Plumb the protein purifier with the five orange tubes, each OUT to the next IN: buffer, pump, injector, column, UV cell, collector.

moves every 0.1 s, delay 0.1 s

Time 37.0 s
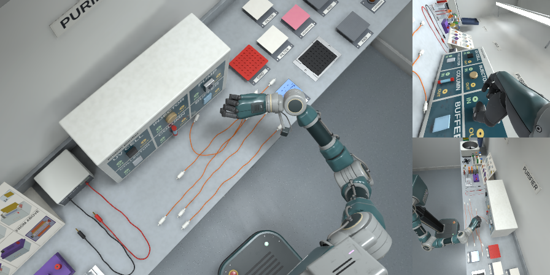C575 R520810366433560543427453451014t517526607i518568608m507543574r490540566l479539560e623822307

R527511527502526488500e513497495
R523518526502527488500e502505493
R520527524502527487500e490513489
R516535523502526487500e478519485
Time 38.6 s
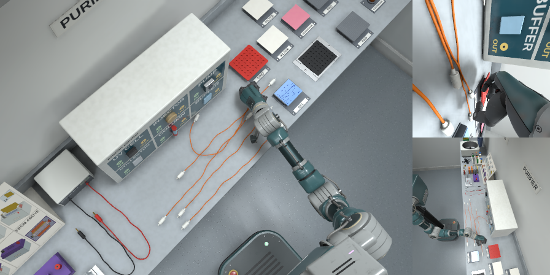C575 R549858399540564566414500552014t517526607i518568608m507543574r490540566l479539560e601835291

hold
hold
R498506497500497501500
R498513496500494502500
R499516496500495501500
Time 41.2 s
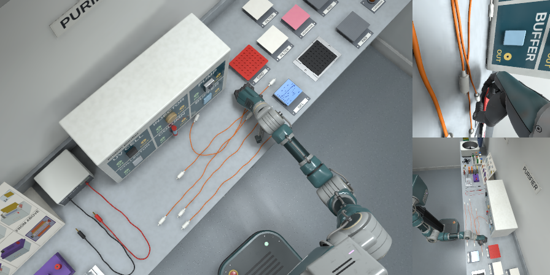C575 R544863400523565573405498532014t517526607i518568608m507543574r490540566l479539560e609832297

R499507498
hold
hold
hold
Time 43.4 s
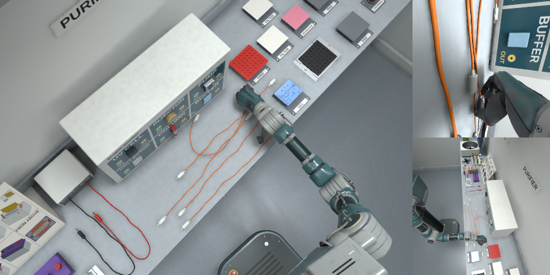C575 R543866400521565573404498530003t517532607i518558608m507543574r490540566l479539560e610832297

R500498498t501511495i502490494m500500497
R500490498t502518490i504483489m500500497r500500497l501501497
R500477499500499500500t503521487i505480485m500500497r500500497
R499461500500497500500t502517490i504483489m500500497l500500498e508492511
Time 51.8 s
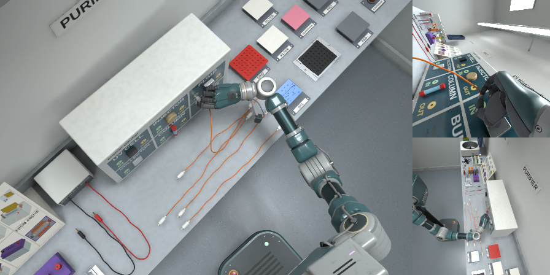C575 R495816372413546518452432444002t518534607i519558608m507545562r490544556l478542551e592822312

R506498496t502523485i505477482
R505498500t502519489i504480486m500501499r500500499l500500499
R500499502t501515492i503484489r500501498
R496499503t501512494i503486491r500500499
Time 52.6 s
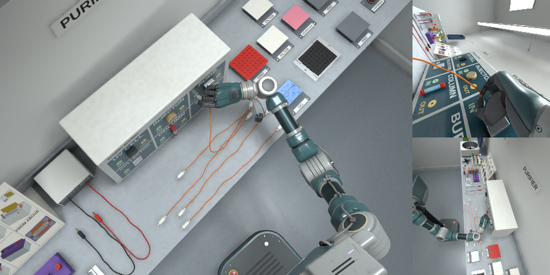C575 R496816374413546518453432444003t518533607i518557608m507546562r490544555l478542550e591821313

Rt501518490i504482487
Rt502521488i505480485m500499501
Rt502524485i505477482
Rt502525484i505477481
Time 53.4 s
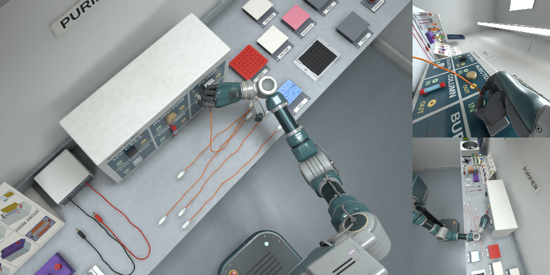C575 R496816374413546518452432444003t518533607i519557608m507545563r490544556l478542550e591821313

hold
R497500501
hold
R498500501
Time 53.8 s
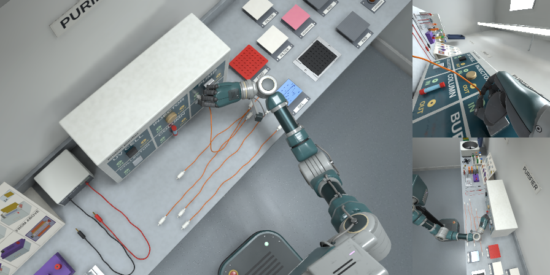C575 R496816374413546518453432444003t519533607i519557608m507545563r490544556l478542550e591821314

hold
R499500500
R503500495
R505499492
R503498492t501524484i505478483m500500499
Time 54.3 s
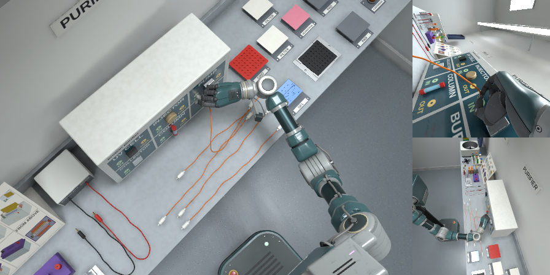C575 R497816373413546519452432444003t519533607i518557608m507545563r490544556l478542550e592822312

R500497494t500520488i504481487m500501498r500500499l500500499
R497498498t499515491i503485490r500501498
R495499501t499512493i503487492r500500499
R496499503m500500501
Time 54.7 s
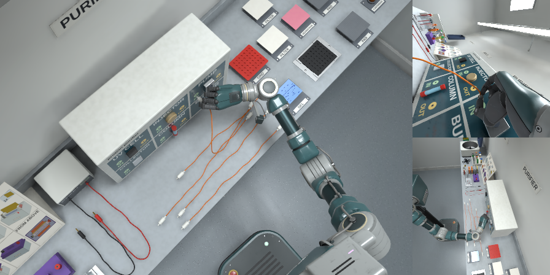C575 R496815372413546519452432444003t517533607i519557608m507546561r490544554l478542550e592822312

R498500502i503486491r500500501l501500501
R498499502t501514493i504485490r500500501
Rt501517491i504483488
R498500501t502519489i505481486
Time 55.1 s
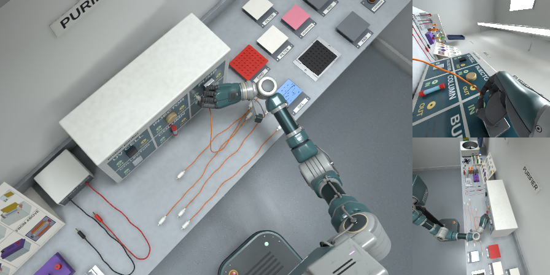C575 R496815373413546518453432444003t517533607i518557608m507546562r490544555l478542550e591821313

Rt502522486i505479483
R499500500t503525483i506476480
R502499497t503526483
R504499494
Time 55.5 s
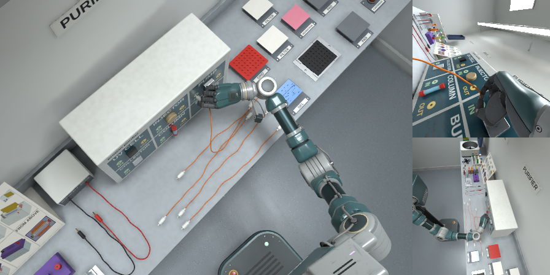C575 R496816373413546518452432444003t517533607i519557608m507546562r490544556l478542550e591821313

R504499495t502523485i505477482
R503500498t502519488i504481485m500500499r500500499
R499500501t501515492i503484489l500500499
R496499502t501512494i502486491
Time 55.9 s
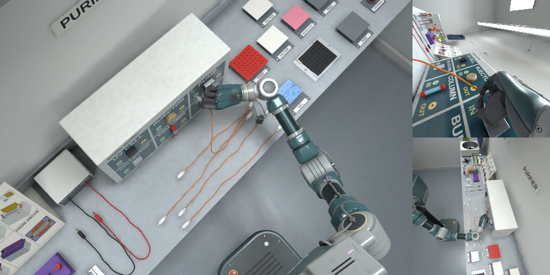C575 R497816372413546519452432444003t517534607i519557609m507546562r490544555l478542550e592822312

R496499502
R498500502m500500501l500500501
R498499501t501514493i500486490r500500501
Rt502516491i500483488
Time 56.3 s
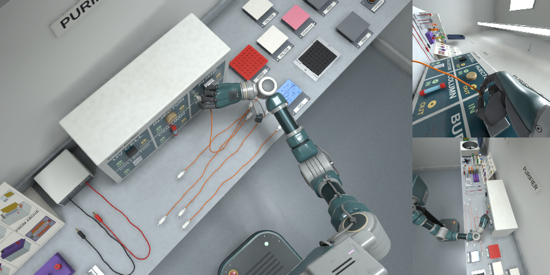C575 R496816373413546518452432444002t517534607i522557609m507546561r490543555l478542550e591821313

Rt503519489i501481486
Rt503522487i503479484
Rt504523485i504477482
Rt504525483i505476480
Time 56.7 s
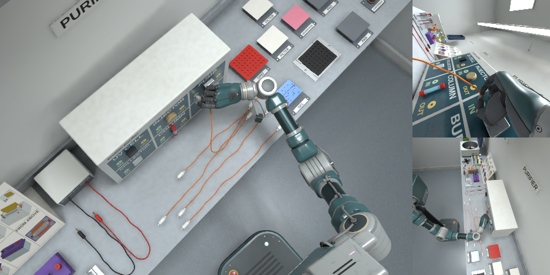C575 R496816373413546518453432444003t517534607i519557608m507546562r490543556l478542551e591821313

R502500497
R507500492
R508499490t503524484i505477481
Rt502520488i504480485m500500499r499500499l501500499
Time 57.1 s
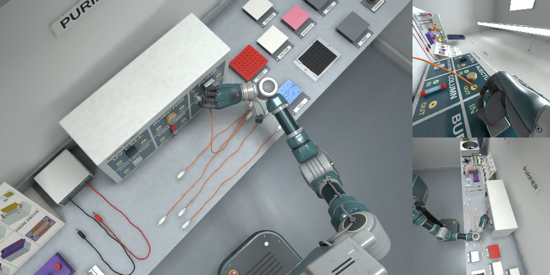C575 R497816372413546519452432444003t517533607i519557609m507546562r490543556l478542551e594823311

Rt502516491i503484489m500500498r499501498l500500499
Rt501512493i502487491m500500499r500500499
hold
Rm500500501r500500501l501500501
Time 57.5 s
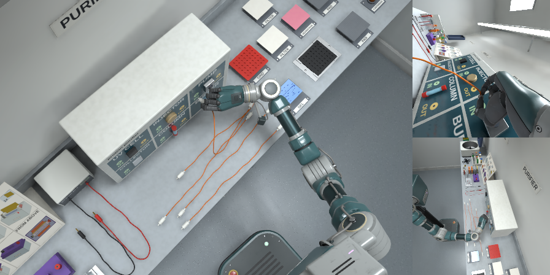C575 R498816371413546519452432444003t517534607i520557609m507546561r490544554l477542550e594823311

hold
hold
hold
R500500498
Rt503512494m500500501
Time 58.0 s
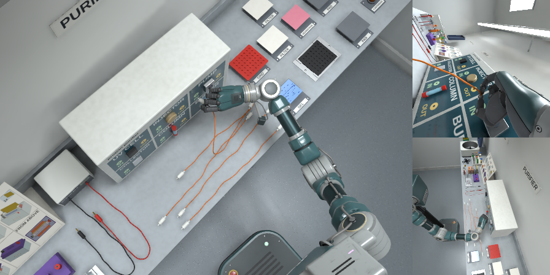C575 R498816371413546519452432444002t517534606i522557608m507546562r490544556l478542550e594823311

hold
hold
hold
R499499499501503501500
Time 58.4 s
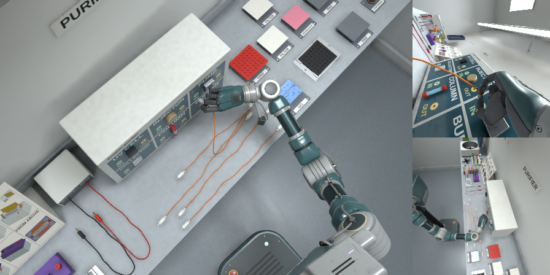C575 R498816371413546519452432444003t517534607i522557608m507546563r490544556l478542550e594823311

R498500500503506503500
R497500501503507503500
R497499502503506502500
R497500502
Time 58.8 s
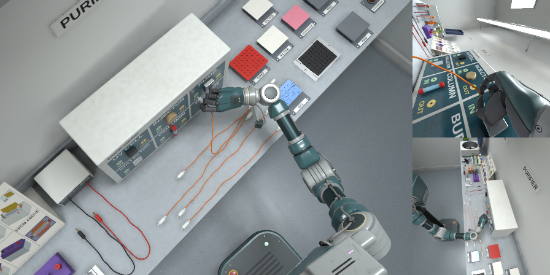C575 R497816372414542528450433446003t517534607i522557608m507546563r490544556l478542550e594826307

R496500502
R496499503500501500500
R497499502
Rt504514493i500486490r500499500
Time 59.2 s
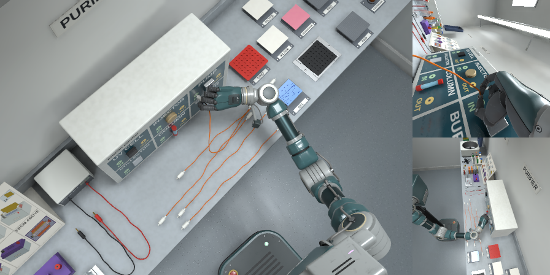C575 R496816374414542529449432446003t518534607i522557608m507546563r490544556l478542550e592826308

Rt504516491i500484488
Rt504519489i502482486
Rt502522487i504480486
Rt502524485i505479484
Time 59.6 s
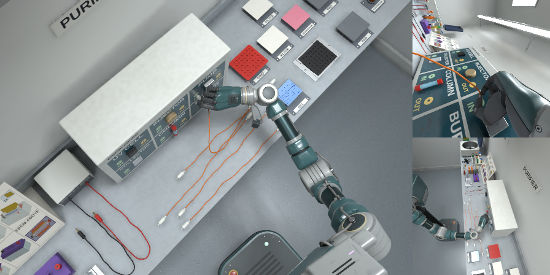C575 R496816374414541529449433446003t521533607i519557608m507546563r490543556l478542551e592825308

Rt502526482i506477482
hold
Rt501526482
hold
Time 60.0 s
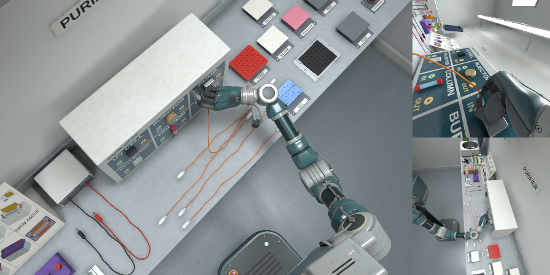C575 R496816374414541529449433446003t521533607i519557608m507546563r490543556l478542551e592825308

hold
hold
hold
R492501509
R486502517
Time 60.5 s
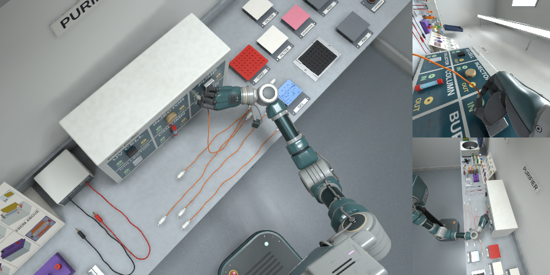C575 R496816374414541529449433446003t521533607i519557608m507546563r490543556l478542551e591825309

R488501516
R492502510
hold
R495504504t499526481i505478485
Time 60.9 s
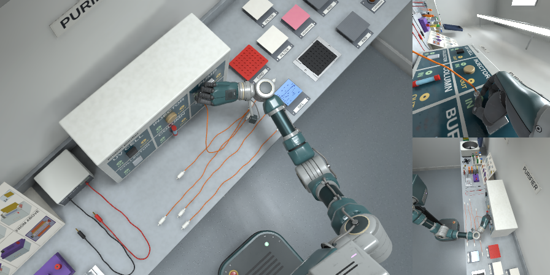C575 R493815378414541529450432446002t522533607i519556606m507546563r490543556l478542551e588822311

hold
hold
hold
R496502502t499516491i503487494
R497500501t500501499i500498499
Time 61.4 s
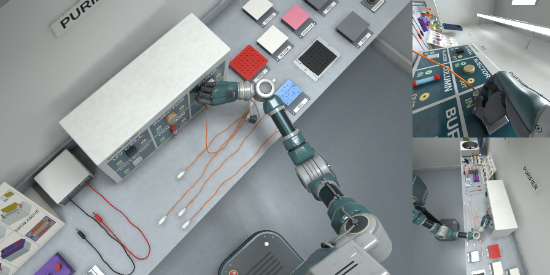C575 R493815378414541529449432447002t522534607i519556605m507546563r490543556l478542551e588822311

Rt500499500i500501500
R497500501500499500500t500498500i500502500
R499501497500498500500t499497500i500502500
R503501493499496499500t499496500i500503500
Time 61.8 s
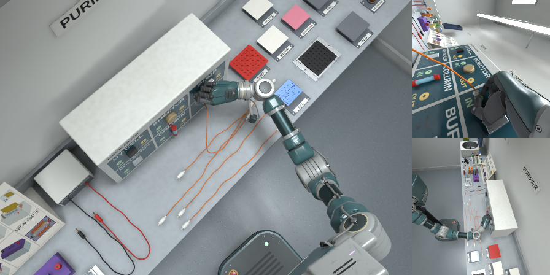C575 R493815378414542529449432447004t524533607i519557606m507546563r490543556l478542550e588822311

R508501488498495498500t497496500i499505501m500499504r500499502l500499501
R512500485498494498500t496498500i499505502m500498507r500498507l501497503
R511500486499495498500t496500500m500498507r500499505l501497505
R508500490499496499500m499499507r500499503l501499506
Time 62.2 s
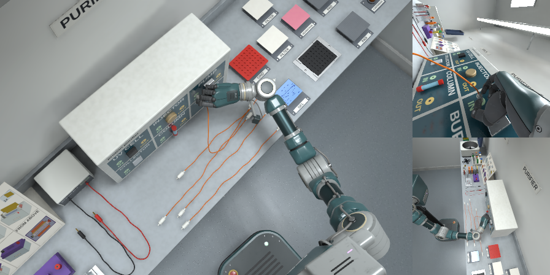C575 R496816373413545521452432445010t520528607i518562607m507544568r490541560l478540553e592823311

R504500494499497499500t499501500i500501501r500498503l500500504
R501500497m500500503r500498503l501499502
R499499498500500500500t499501499r500499503l500500502
Rm500500501
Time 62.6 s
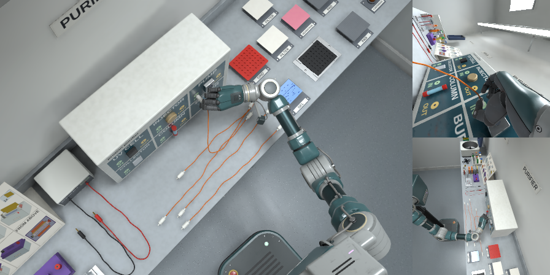C575 R498817371413546518452432444009t518529607i518564608m506543573r490539563l478539557e593823311

Rt499503500i500497500r500501502l500500502
R500502499t500505500i500495500
R500504498i500495500
Rt500503500i500495500
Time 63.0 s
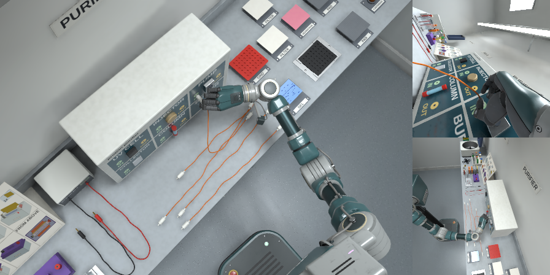C575 R498817371413546518452432444005t517532606i518562608m506543574r490540566l478539560e593823311

Ri501494500
Rt500502500i501494500
Rt500502500i501494499
Rt500503500i501494499
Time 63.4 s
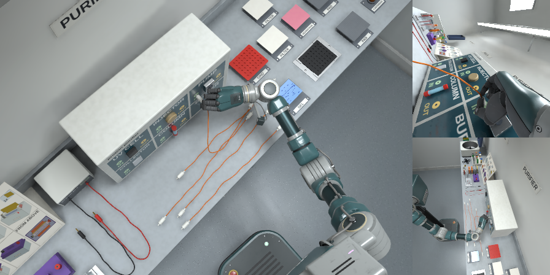C575 R498818371413546518452432444000t517536606i519554609m506543574r490540566l478539560e593824311

Rt500503500i500499500
Rt500503500
Rt500502498i500496497l500500499
Rt501506496i502491495m500500498r500500498l501501498
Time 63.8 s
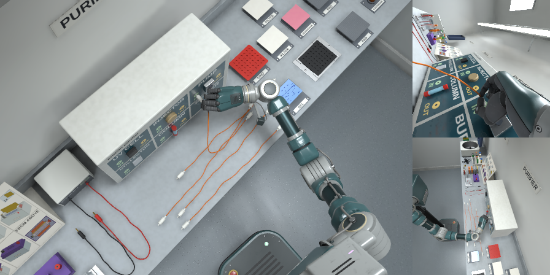C575 R498818371413546518452432444000t517537607i519553609m506543574r490540566l478539560e593824311

R499498500t502512492i503486491m500500497r500500497l501500497
R498496500t503518488i503482486m500500497l501500497
R496496502t502519488m500500497r500500497l501500497
R493496505i503483486m500500497r500500497
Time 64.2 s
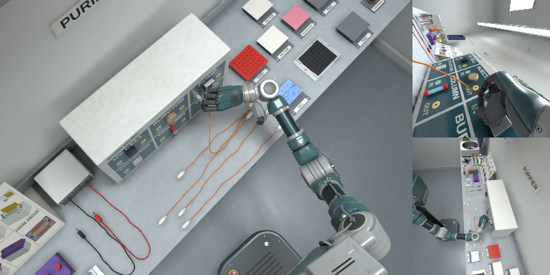C575 R498817371413546518452432444000t518538606i520550607m506543571r490540563l479539557e593823311

R493498505t501516491i503486490m500500497l500500498
Rt500513494i502488493m500500497r500500497l500500498
Rt500510496i502491495m500500497r500501498l500501498
Rt500507498i501494497m500501498l500501499
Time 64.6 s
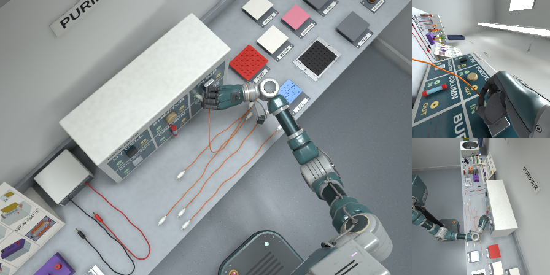C575 R498817372413546518452432444000t519538605i520549606m506543567r490540560l479539554e592822312

Rt500505499i501495498m500501500l500501500
R494499502t499502500i500499500m500500502r500500501l500500501
R494498500t499497502i499508502m500500506r500500504l500500503
R496498498t498493502i498513501m500500506l500499503e502499502
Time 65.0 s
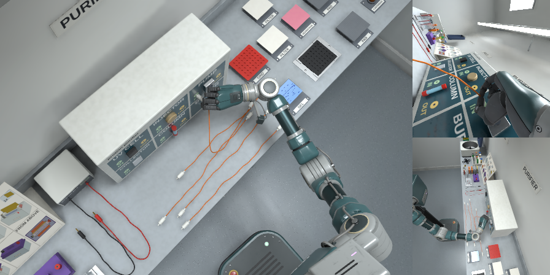C575 R497817372413546518452432444000t519538605i521550606m506544567r490541559l479540553e591822312

R498499498t498492503i498513501m500500506
R502500496t498492503r500500502l500500502
R504499496t498494502i499503501r500500502l500500502
R503499496i499500500
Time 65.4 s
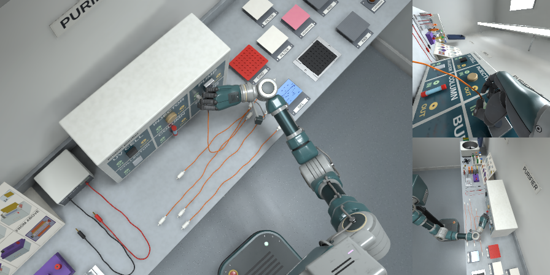C575 R496817371413546519452432444009t518530607i518564607m506544574r490541563l478540557e593823311

Rt500501499i500499500r500500502l500500502
hold
Rl501500501
hold
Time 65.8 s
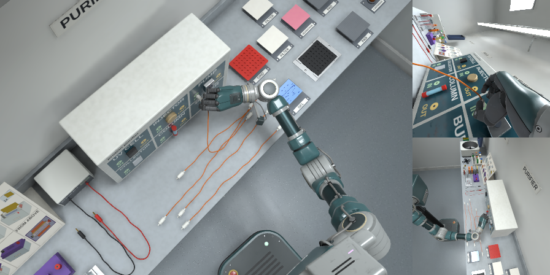C575 R497816371413546519452432444009t517530607i518564608m506544574r490541566l479540559e593823311

Rt500501500
R500500499t500502500i500497500
R501500501t500505500i500495500
R502500502
Ri501495500
Rt500502500i501495500
